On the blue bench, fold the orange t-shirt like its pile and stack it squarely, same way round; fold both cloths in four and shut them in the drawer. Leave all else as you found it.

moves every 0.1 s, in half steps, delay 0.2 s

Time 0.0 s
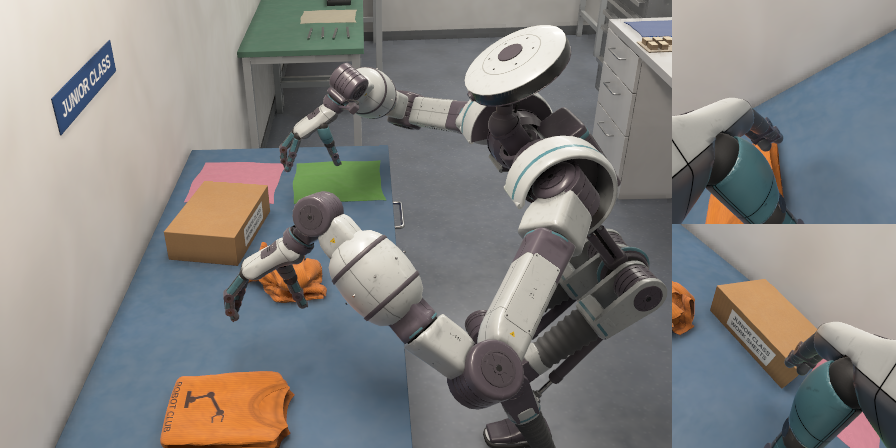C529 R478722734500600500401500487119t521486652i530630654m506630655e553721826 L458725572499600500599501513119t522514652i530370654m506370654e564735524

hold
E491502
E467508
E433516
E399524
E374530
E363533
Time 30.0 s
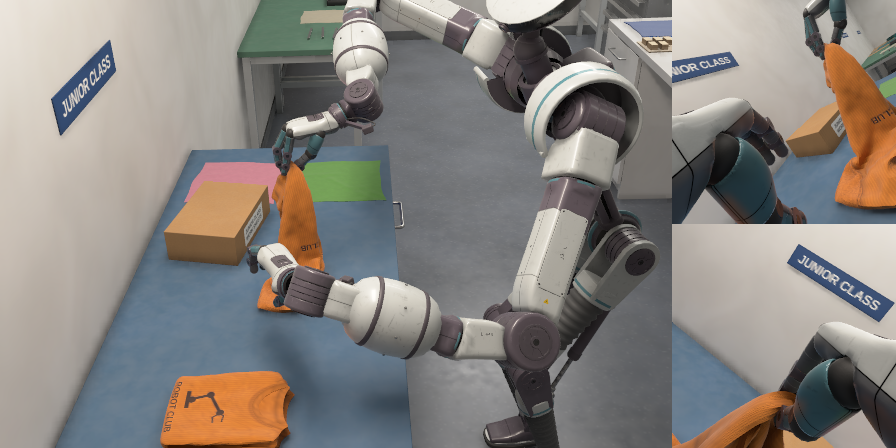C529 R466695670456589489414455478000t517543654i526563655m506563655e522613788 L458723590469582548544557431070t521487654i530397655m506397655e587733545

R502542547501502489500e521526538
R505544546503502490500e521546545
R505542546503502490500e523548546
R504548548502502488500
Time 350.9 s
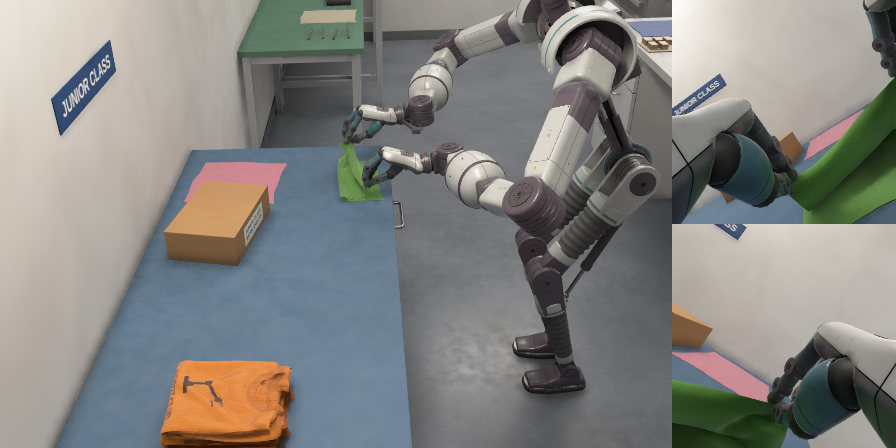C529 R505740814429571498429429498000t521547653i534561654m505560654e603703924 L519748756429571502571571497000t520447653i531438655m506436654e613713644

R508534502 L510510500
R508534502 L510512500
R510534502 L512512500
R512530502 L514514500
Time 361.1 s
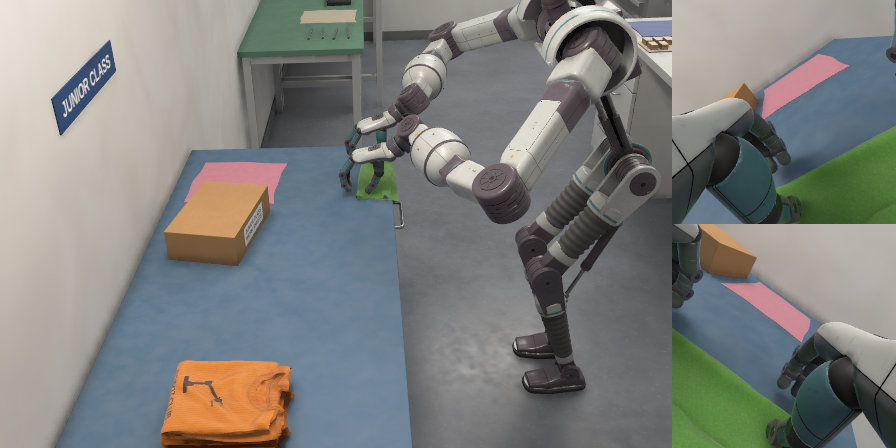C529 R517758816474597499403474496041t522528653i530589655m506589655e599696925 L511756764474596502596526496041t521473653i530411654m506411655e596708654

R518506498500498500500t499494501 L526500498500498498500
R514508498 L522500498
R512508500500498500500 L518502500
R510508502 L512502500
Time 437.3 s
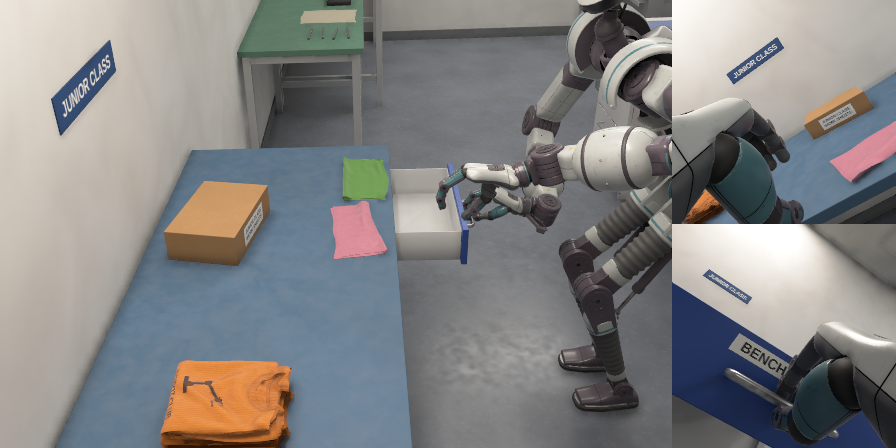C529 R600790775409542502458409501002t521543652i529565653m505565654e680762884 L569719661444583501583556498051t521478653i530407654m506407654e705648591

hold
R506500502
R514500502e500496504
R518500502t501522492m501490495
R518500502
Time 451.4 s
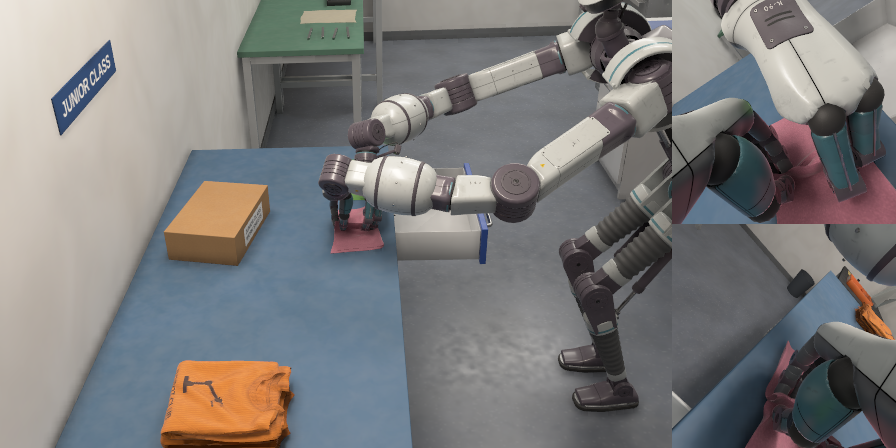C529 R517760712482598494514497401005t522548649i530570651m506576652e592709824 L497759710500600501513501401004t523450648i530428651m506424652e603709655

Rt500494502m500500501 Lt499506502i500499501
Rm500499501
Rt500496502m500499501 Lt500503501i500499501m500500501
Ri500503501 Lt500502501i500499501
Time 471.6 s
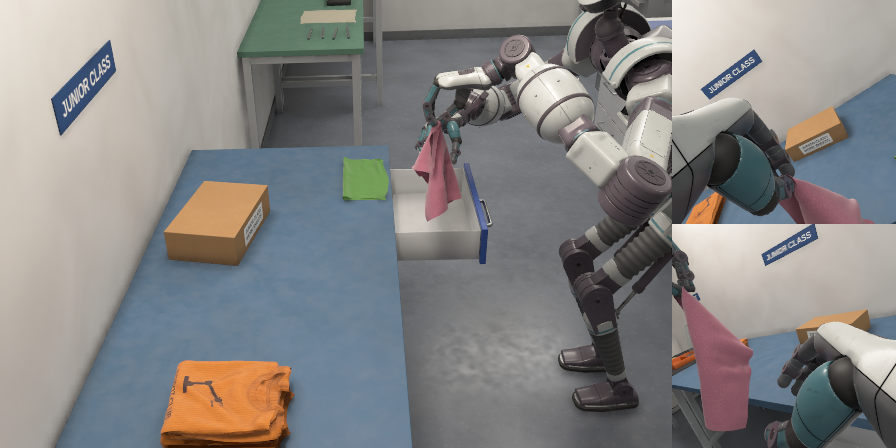C529 R572726746498555417405473484046t522525653i530591654m505591654e650742890 L561676698462593501593538498000t521449651i529432654m506435652e653680600

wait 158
R502494500496500498500 L498494500500504500500
R504488500492498496500 L498484500500510500500
R506482500486496492500 L498472500500518500500
R508478500482494490500 L498464502502524500500
R508476500480492490500 L498462502502526500500
R506478498478492492500 L498464500502526500500
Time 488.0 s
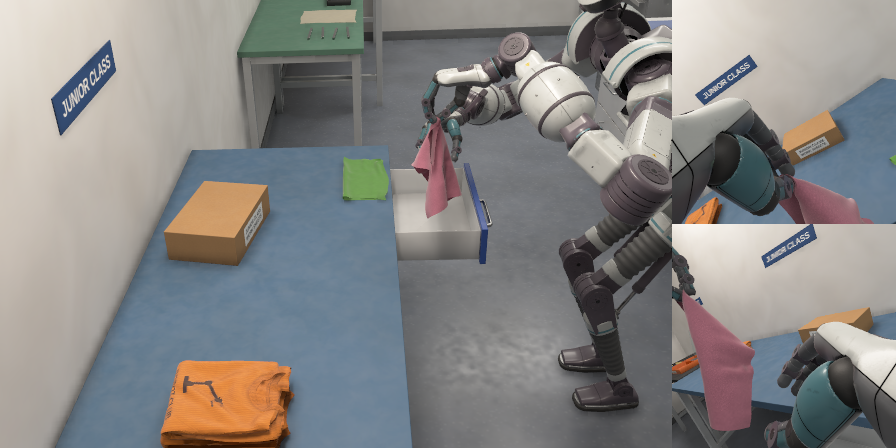C529 R573723745501550414404475485046t522525653i530591654m505591654e651742891 L560673698463593503592538491000t521449651i529432654m506435652e654679600

R504480498478494492500 L496464500500526500500
R502482496478494490500 L496464500500526500500
R502482494480494490500 L496464500502526500500
R502482494480492490500 L496464500502526500500
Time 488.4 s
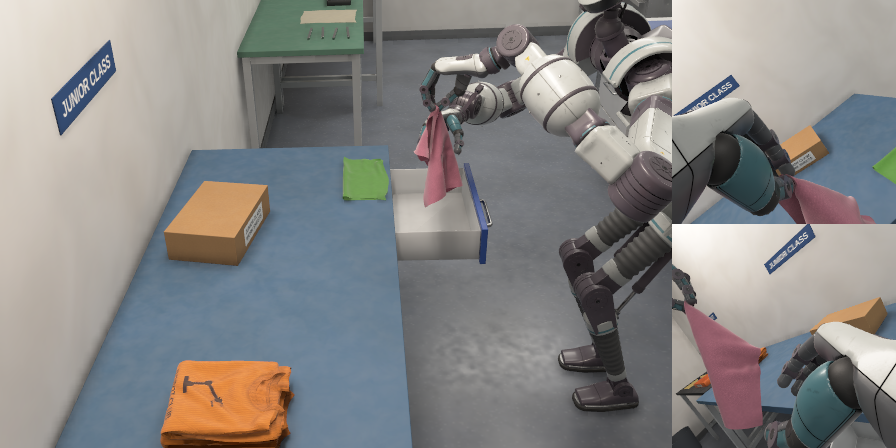C529 R575718745508537407404479483046t522525653i530591654m505591654e652741893 L560665699464593510589537474000t521449651i529432654m506435652e657676598

R502484492480492490500e488484510 L496466500502528500500
R500488492478494490500e488484508 L496466498502528500500e496494500
R502492492478494490500e490486506 L496468498500526500500
R502490492480494490500e486484506 L496468498500526500500
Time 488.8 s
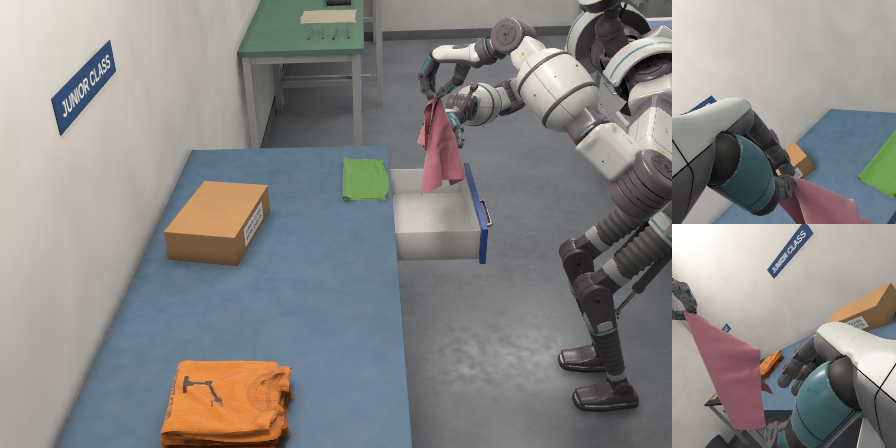C529 R575714743515522404403483481046t522525653i530591654m505591654e651739894 L560657699467593517582537457000t521449651i529432654m506435652e657676598

R500492492482494490500e486488502 L496468500502526500500
R498494490484496490500e488492496 L494468498502526500500
R496494486484498492500e484492494 L496468498500526500500
R496494484484498492500 L496470496500526500500
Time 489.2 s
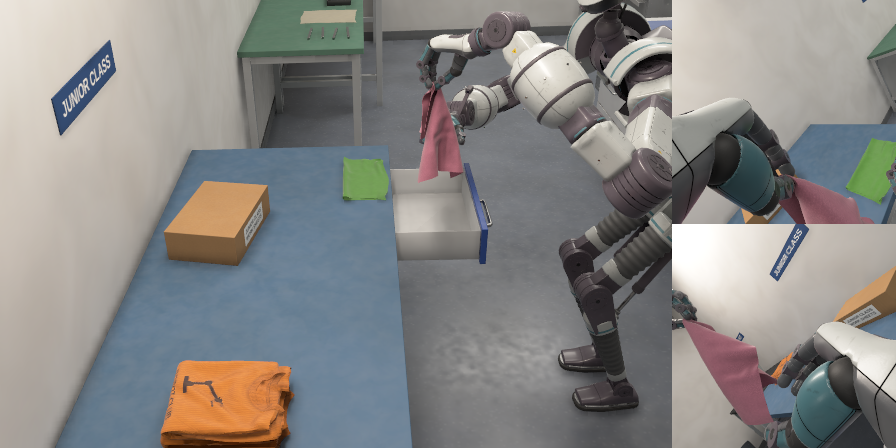C529 R576711741520506402403487479046t522525653i530591654m505591654e648736895 L559650699470593523572538442000t521449651i529432654m506435652e654675599

R496496484484498490500 L496472498500526498500
R494494484484498490500 L494470498500526498500
R492496482484498490500 L494470498500526500500
R490496480484498492500e460470492 L494470496500526500500
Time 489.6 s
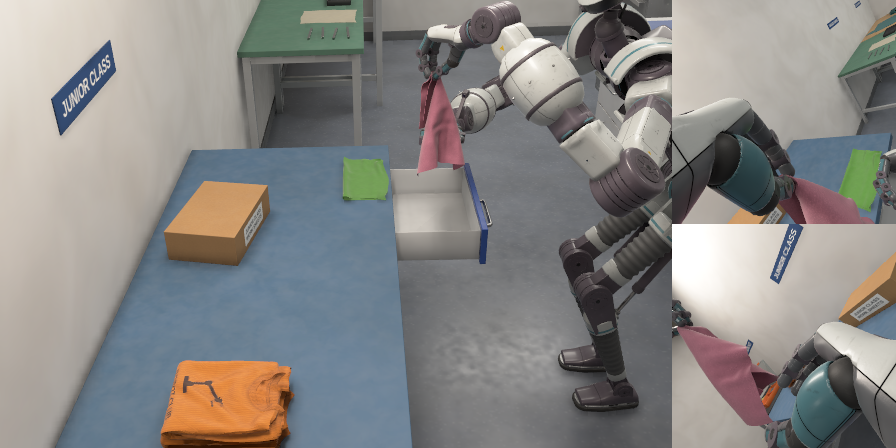C529 R575709738522493403403490479046t522525653i530591654m505591654e644734894 L558644699475593528560538429000t521449651i529432654m506435652e648676602

R490498478484496490500e464480486 L496470498500526500500
R488498476486496490500e470490480 L496472498500526500500
R488498476486498490500e474500474 L496472498500526500500
R488498476484498492500e476504472 L496472498500524498500
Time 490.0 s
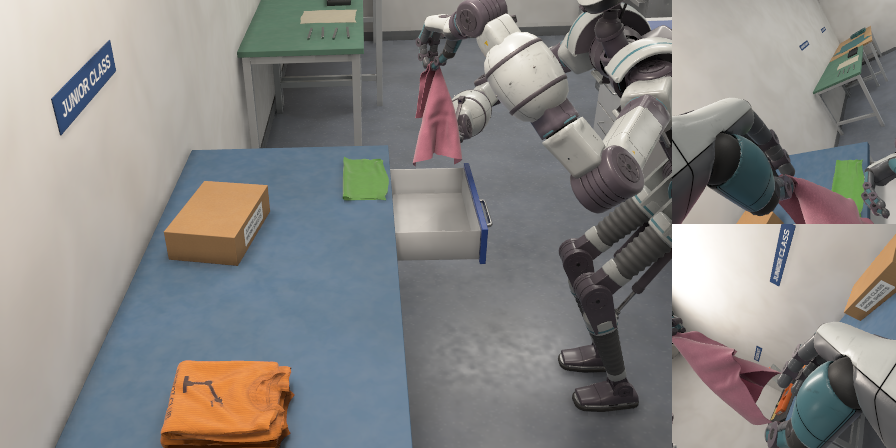C529 R573708734523480405403494478046t522525653i530591654m505591654e636729892 L558637698481593533545538419000t521449651i529432654m506435652e639676607

R488502478486498492500e480508472 L496476498500522498500
R490500478488498492500e482508474 L496480498500520500500
R492502484492498494500e488510480 L496486498500516500500
R494500488494500496500e494508484 L498488498498510500500
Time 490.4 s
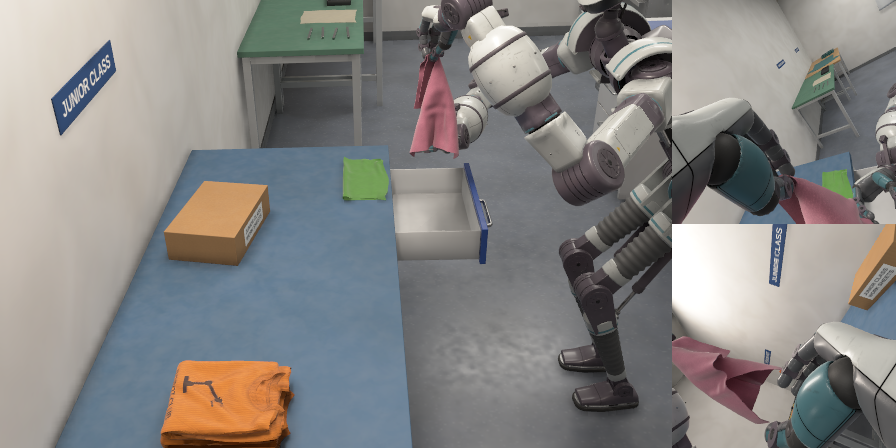C529 R571707729523468408403497476046t522525653i530591654m505591654e631729887 L557632698488593536530538412000t521449651i529432654m506435652e630675613

Re498506492 L500492498498506500500
L502496500500502500500
hold
hold
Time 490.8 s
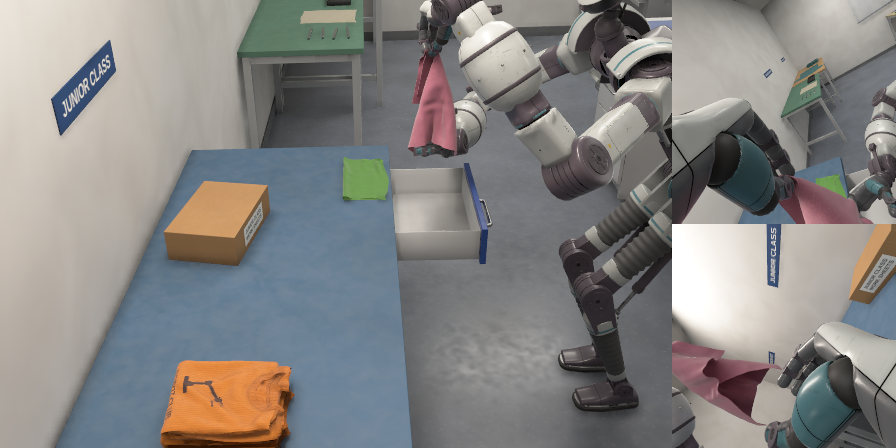C529 R569707727523463410403499476046t522525653i530591654m505591654e629730884 L557629698491593536522537410000t521449651i529432654m506435652e626674616

hold
hold
hold
hold
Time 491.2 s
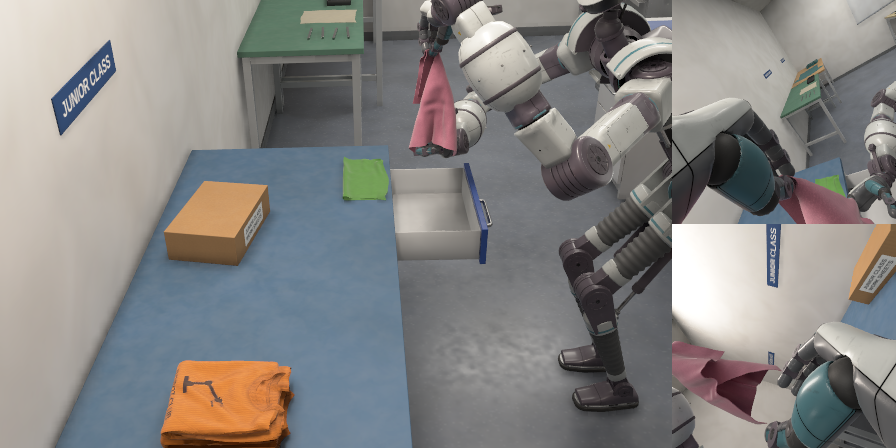C529 R569707727523463410403499476046t522525653i530591654m505591654e629730884 L557629698491593536522538410000t521449651i529432654m506435652e626674616

hold
hold
hold
hold
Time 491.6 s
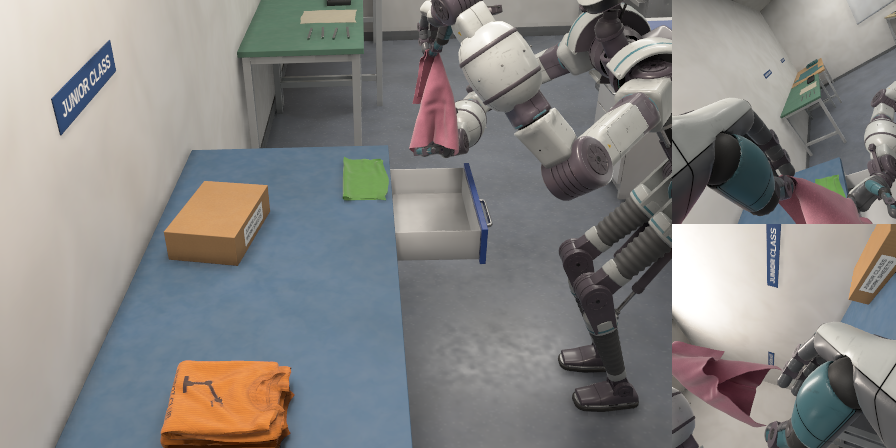C529 R569707727523463410403499476046t522525653i530591654m505591654e629730884 L557629698491593536522538410000t521449651i529432654m506435652e626674616

hold
hold
hold
hold
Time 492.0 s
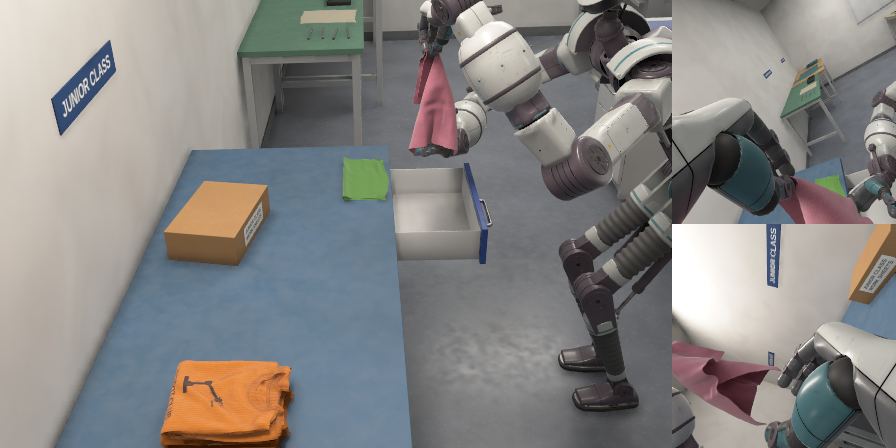C529 R569707727523463410403499476046t522525653i530591654m505591654e629730884 L557629698491593536522538410000t521449651i529432654m506435652e626674616

hold
hold
hold
hold
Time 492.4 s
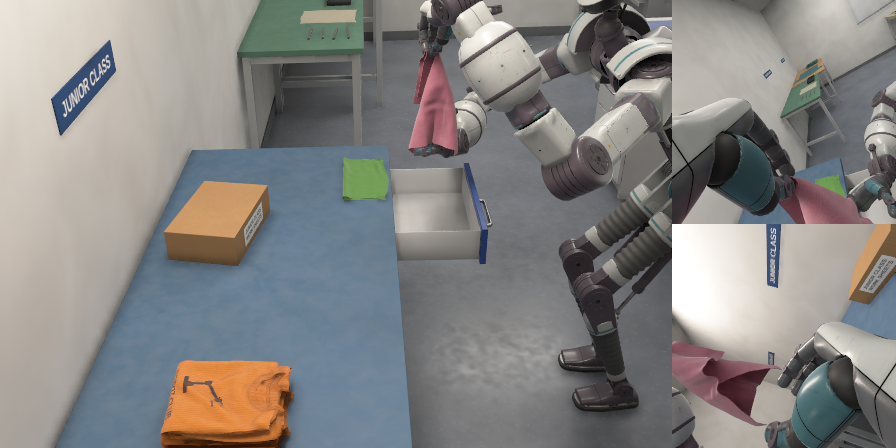C529 R569707727523463410403499476046t522525653i530591654m505591654e629730884 L557629698491593536522538410000t521449651i529432654m506435652e626674616

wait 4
R502498490498500500500
R504496478498502500500
R504492464496504500500
R506490458496506498500
R506486454496506498500
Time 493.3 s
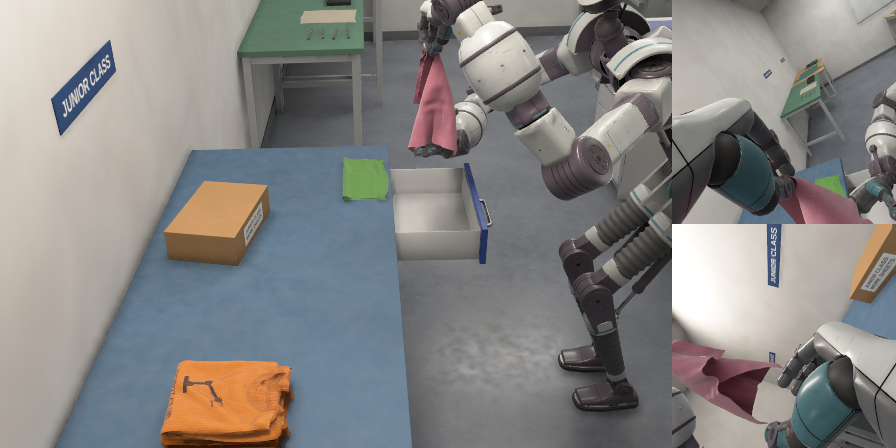C529 R570706725522462410403499476046t522525653i530591654m505591654e629733881 L557629698491593536522538410000t521449651i529432654m506435652e626674616

R508486454496506498500e523566436
R508486454494506498500e503536444
R506486454e484510458
R506486454498504500500
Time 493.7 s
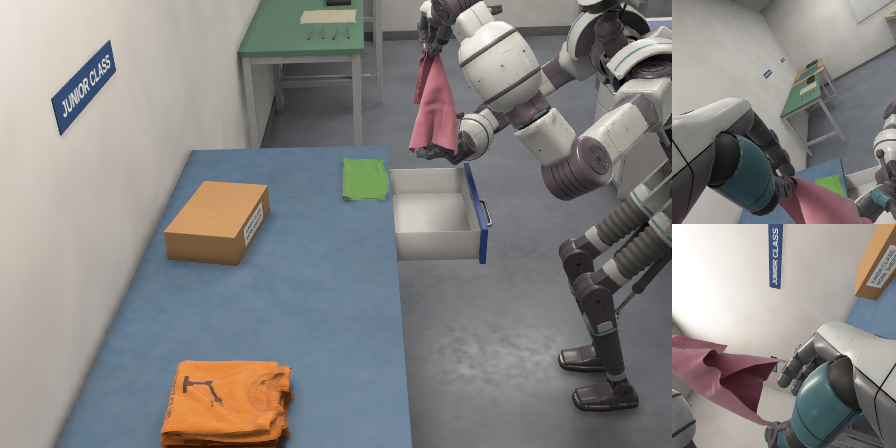C529 R571703714518459411402499481046t522525653i530591654m505591654e634749866 L557629698491593536522538410000t521449651i529432654m506435652e626674616

R506484456
R506482456
R506480458 L500500500
R506482460
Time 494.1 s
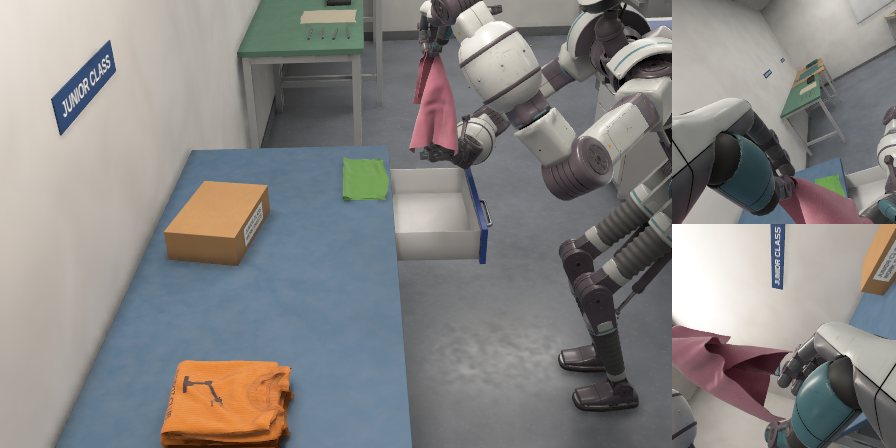C529 R571700706516458411402499483046t522525653i530591654m505591654e628747861 L557629698491593536522538410000t521449651i529432654m506435652e626674616

R504486466
R504486474
R504492482
hold
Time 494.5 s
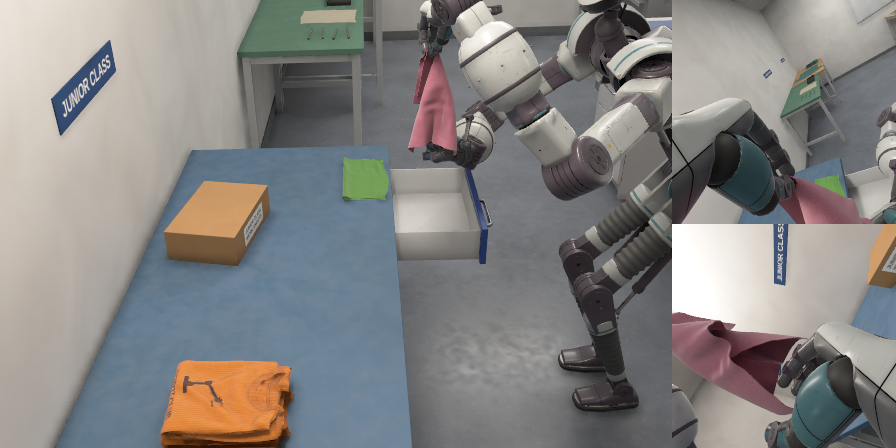C529 R572696697516457411402499483046t522525653i530591654m505591654e620742854 L557630698491593536522538410000t521449651i529432654m506435652e626674616

hold
R500500500
hold
Rt500503500i500499500m500498500
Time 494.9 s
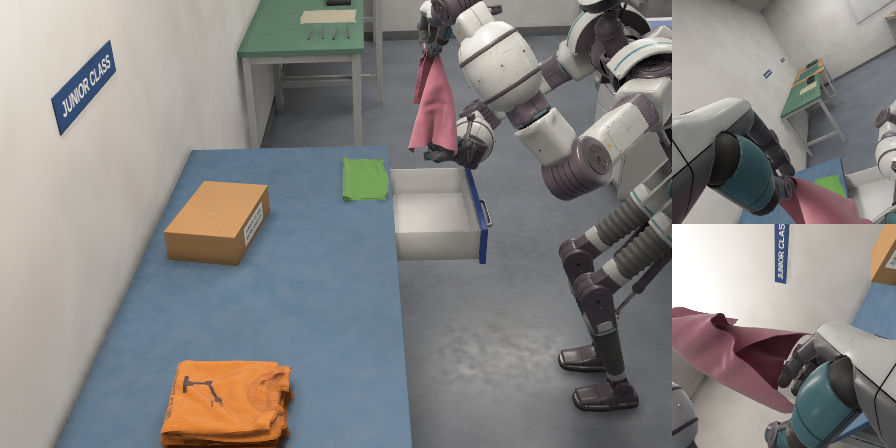C529 R573695695516458411401499483046t522525653i530591654m505591654e619741853 L557629698491593536522538410000t521449651i529432654m506435652e626674616

R500496502t500506500i500496500m500495500
R500494506
Rt500505500i500496500m500495500
Rt500504500i500496500m500495500
Ri500496500m500495500
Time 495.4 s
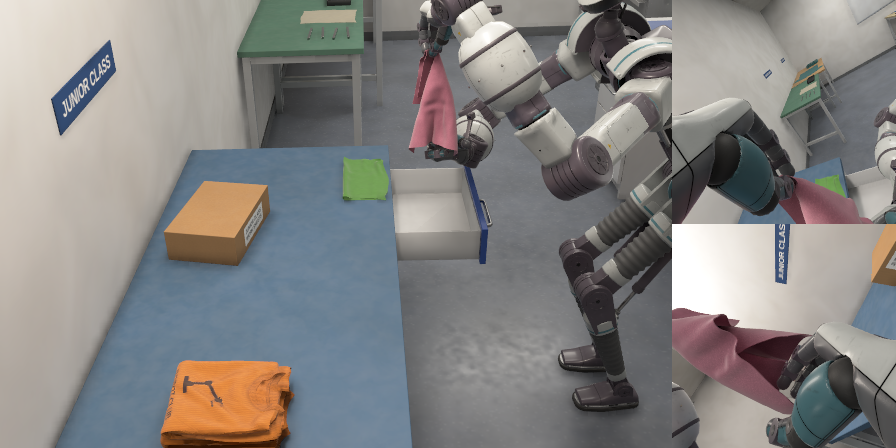C529 R573694696516458411401499483037t522530653i530588654m506587654e618741854 L557629698491593536522538410000t521449651i529432654m506435652e626674616

Rt499504500i500496500m500495500
Rt499504500i500496500m500495500
Rt500504500i500496500m500495500
Rt500504500i500496500m500495500
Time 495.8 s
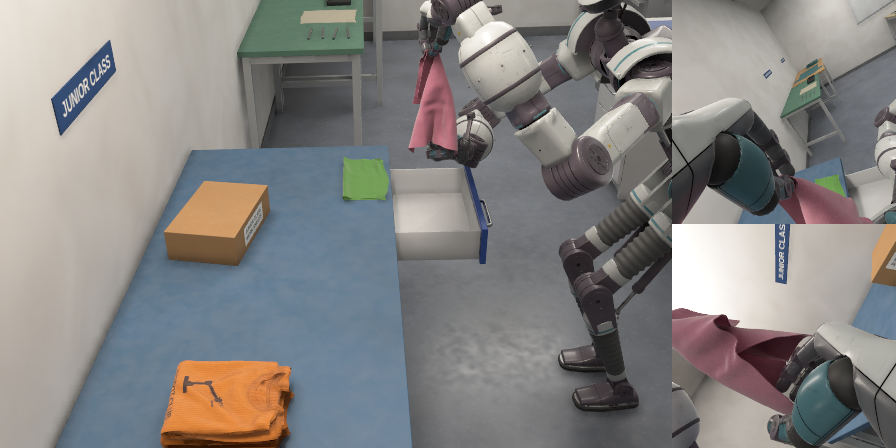C529 R573694696516458411402499483026t521535653i530582654m506580654e618741854 L557630698491593536522538410000t521449651i529432654m506435652e626674616

Rt500504500i500496500m500495500
Rt500504500i500496500m500495500
Rt500504500i500495500m500495500
Rt500504500i500495500m500495500
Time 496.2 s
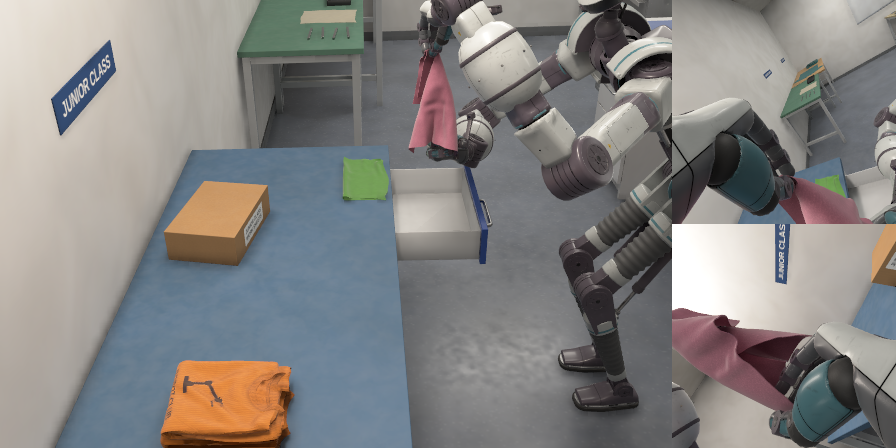C529 R573694696516458411402499483017t521539653i530578654m506574655e618741854 L557629698491593536522538410000t521449651i529432654m506435652e626674616

Rt500504500i500495500m500495500
Rt500504500i500495500m500495500
Rt500505500i500495500m500495500
Rt500505500i500495500
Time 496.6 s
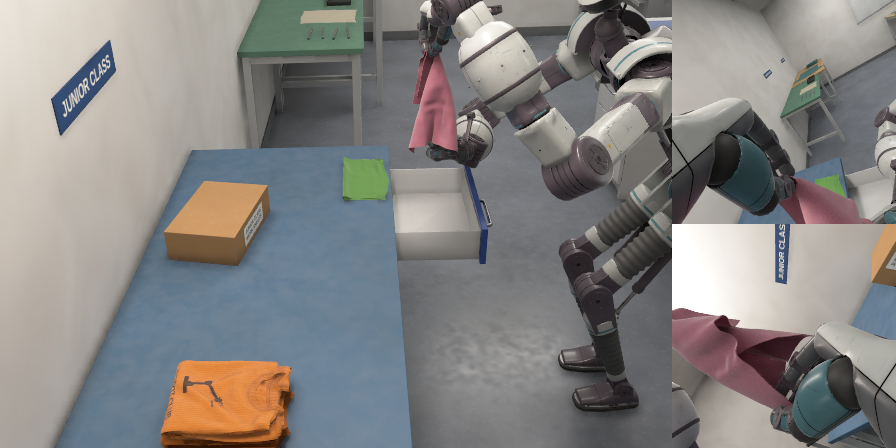C529 R573694696516458411402499483005t522544653i530571655m506568655e618741854 L557629698491593536522538410000t521449651i529432654m506435652e626674616

Rt500505500i500495500m500494500
Rt500505500i500495500
Rt500505500i500494500
Rt500507499i500494499
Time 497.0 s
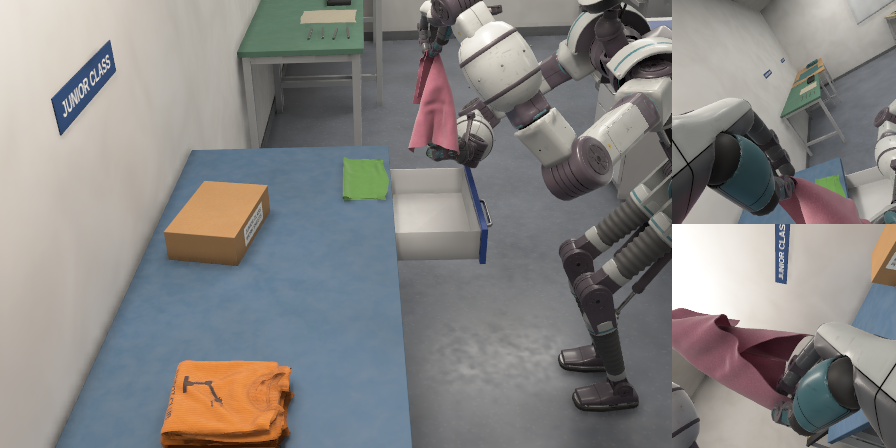C529 R573694696516458411402499483000t522548654i530567655m505562655e618741854 L557629698491593536522538410000t521449651i529432654m506435652e626674616

Rt500508497i500494498m501497498
Rt501519493i499487495m501494496
Rt502528489i498481492m501491495
Rt503530488i498480491m501491495
hold
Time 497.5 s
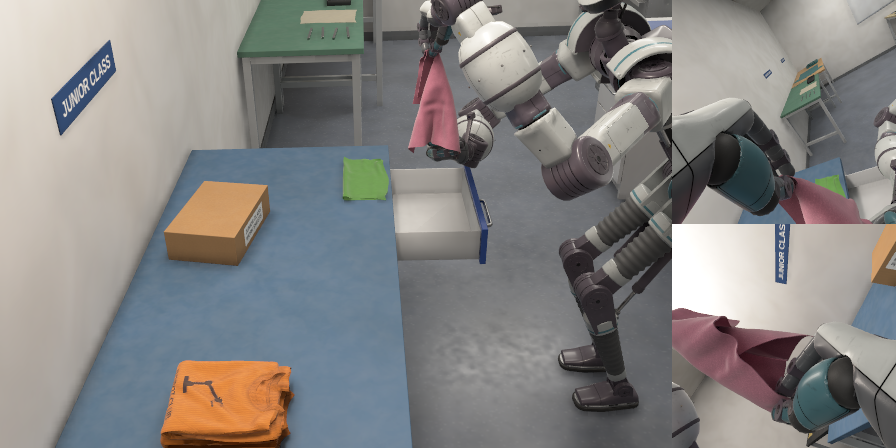C529 R573694696516458411402499483000t522549654i530565655m506561654e618741854 L557629698491593536522538410000t521449651i529432654m506435652e626674616

hold
hold
Ri503480492
hold
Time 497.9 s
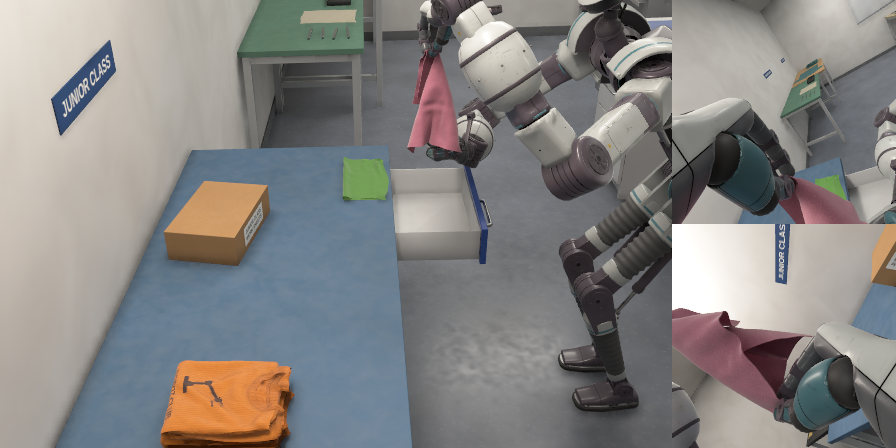C529 R573694696516458411401499483000t520550654i526565655m506560654e618741854 L557629698491593536522538410000t521449651i529432654m506435652e626674616

hold
hold
hold
hold
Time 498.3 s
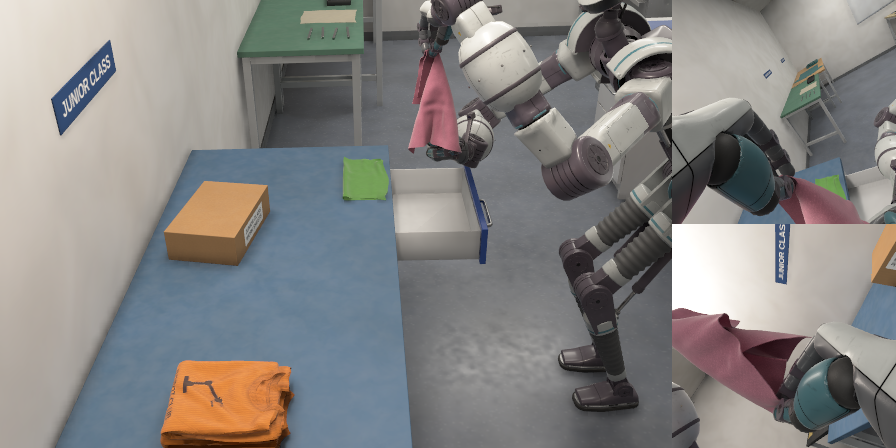C529 R573694696516458411401499483000t520550654i525565655m506560654e618741854 L557629698491593536522538410000t521449651i529432654m506435652e626674616

hold
hold
hold
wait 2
Re488484506
